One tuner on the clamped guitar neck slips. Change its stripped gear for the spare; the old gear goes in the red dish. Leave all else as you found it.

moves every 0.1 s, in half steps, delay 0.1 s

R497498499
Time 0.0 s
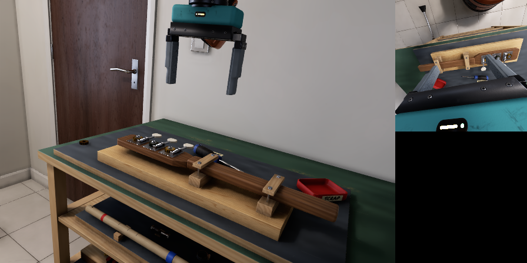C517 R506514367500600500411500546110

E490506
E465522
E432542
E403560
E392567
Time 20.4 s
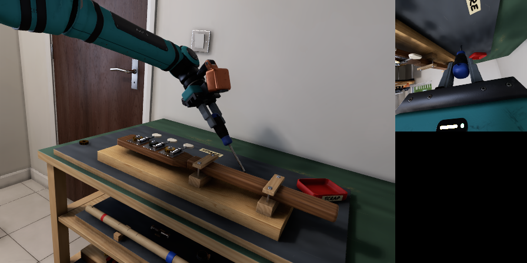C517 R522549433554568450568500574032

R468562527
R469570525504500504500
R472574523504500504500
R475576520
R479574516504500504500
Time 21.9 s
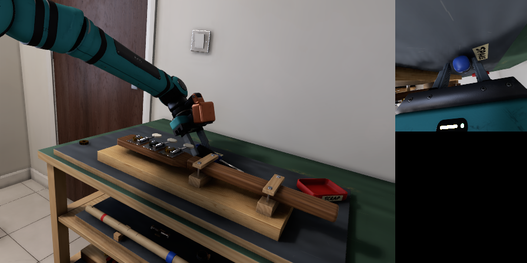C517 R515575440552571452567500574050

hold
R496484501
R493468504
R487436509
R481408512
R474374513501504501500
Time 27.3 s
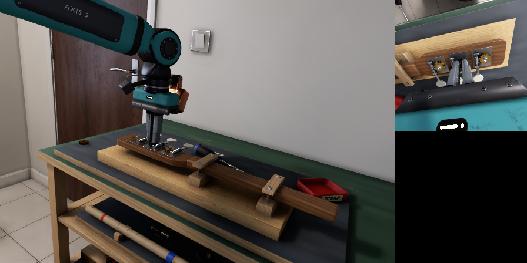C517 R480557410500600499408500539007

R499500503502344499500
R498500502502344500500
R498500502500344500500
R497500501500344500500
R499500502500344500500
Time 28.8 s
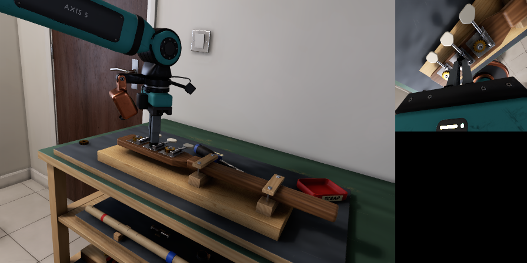C517 R480557410500600500546500411007

R498498499
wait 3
R498498499500546500510
R496500498500592500509
R496500498500632500500
R496500499500648500500
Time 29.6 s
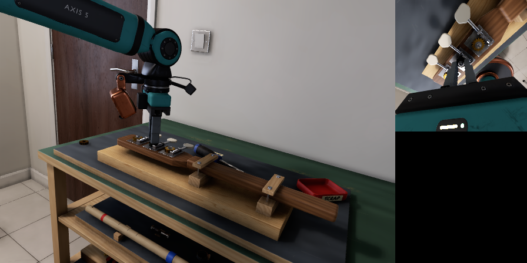C517 R480557410500600500530500405016

R498498500502652500500
R498498500502654500500
R498498499502654499500
R497498499500656500500
R497498500500656500500
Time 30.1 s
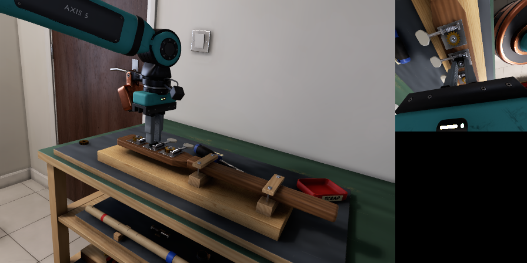C517 R480558410500600500436500423016

R498496499502656501500
R498496499502656501500
R498496499502656501500
R498498500500656500500
R498498500500656500500
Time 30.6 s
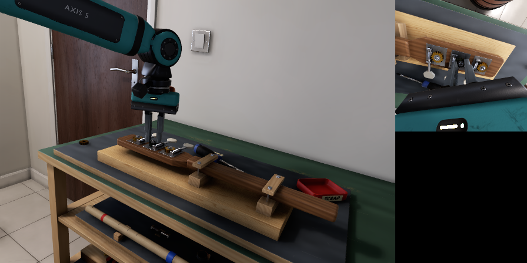C517 R480558410500600500401500516016

R497498499500654500500
R499498498500654500500
R499498499500654500500
R498498499500656500500
R498498499500656500500
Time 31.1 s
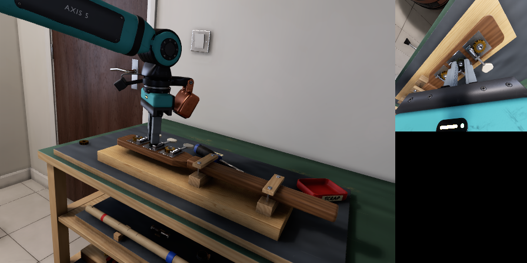C517 R480558410500600500463499593016

R498498500500656500500
R500498500500656500500
R500498498500656500500
R499498498500656500500
R499496498500656500500
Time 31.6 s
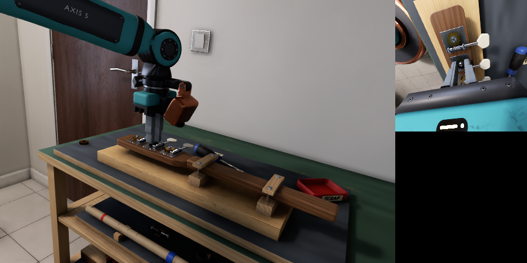C517 R480558410500600501561499579016

R498496499500656500500
R498496499499654502500
R498498499499654502500
R498498498500648502500
R498498498500610500500
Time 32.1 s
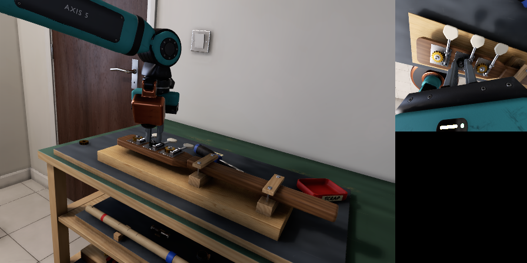C517 R480558410500600500599500488016

R497498499500558500484
R497498499500482500500
R497498499500418500500
R497498499500374500500
R497498499500354500500
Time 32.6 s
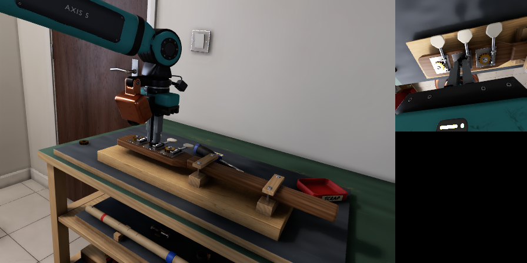C517 R480558410500600500591500459007

R498498500500348500500
R498498500500346500500
R498498500500346498500
R500498500501344498500
R500498500501344498500
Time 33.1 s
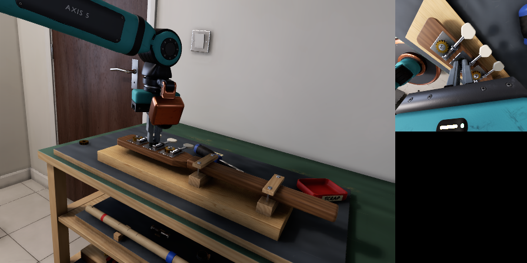C517 R480558410500600500584501554007

R499498501501344499500
R498498501502344499500
R498498501502344499500
R498498500502344500500
R498498500500346500500
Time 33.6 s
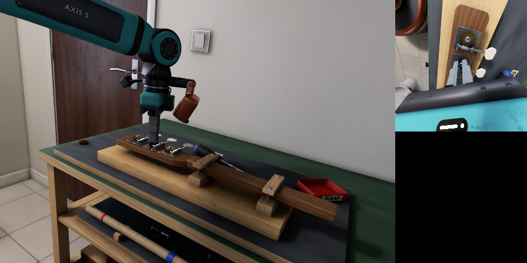C517 R480558410500600500497500600007

R498498500500346500500
R497498501500344500500
R497498500500344500500
R497498500500344500500
R498498501500344500500
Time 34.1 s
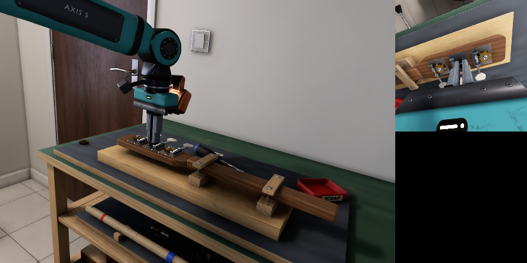C517 R480558410500600499413501549007

R498498501500344500500
R498498500500344500500
R498498500500344500500
R498498499502344501500
R497498501502346501500
